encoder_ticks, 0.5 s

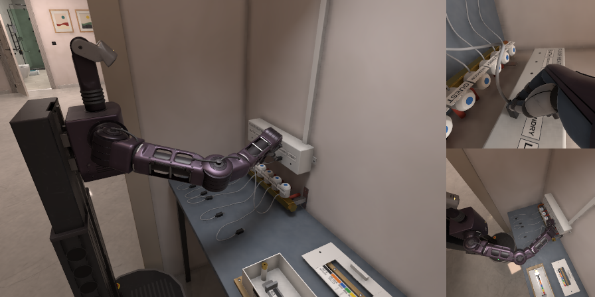R joints 71 33 -63 64 95 -52 -87, 672 -125 237, 64 2 -77, -2 100 0, 0, tips 17 34 105, 15 43 106, 6 38 53, -9 36 47, -18 35 43. Torso joints 699. Base. Camera 85 -904 746, 37 82 -44, 91 -42 -2
2860,2427,1334,2774,3125,1459,1058,0,17,34,105,15,43,106,6,38,53,-9,36,47,-18,35,43,699,0,0,2048

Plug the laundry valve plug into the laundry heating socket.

2849,2457,1331,2840,3100,1477,1103,0,15,58,95,18,21,95,6,38,53,-9,36,47,-18,34,43,699,0,0,2048
